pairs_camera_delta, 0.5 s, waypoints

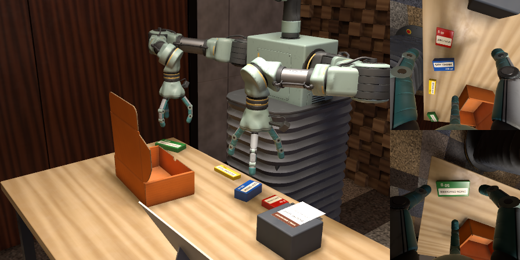R -84 -42 1713, 1 94 34, 43 30 -85, 102, tips 0 -59 147, 51 30 147, -51 30 147. L 167 79 1269, 1 94 34, -20 33 -92, 142, tips 0 82 146, 71 -41 147, -71 -41 147. Base. Camera 657, -1 -94 -34

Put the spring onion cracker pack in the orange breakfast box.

R: position x=-4 y=+92 z=+38 rotation rx=+0.1 ry=-0.8 rz=-0.5 grip=-1 thumb thumb_x=+0 thumb_y=+0 thumb_z=+0 index index_x=+0 index_y=+0 index_z=+0 middle middle_x=+0 middle_y=+0 middle_z=+0 | L: position x=+0 y=+0 z=+0 thumb thumb_x=+0 thumb_y=+0 thumb_z=+0 index index_x=+0 index_y=+0 index_z=+0 middle middle_x=+0 middle_y=+0 middle_z=+0 | base forward=+0 left=+0 turn_left=+0.0
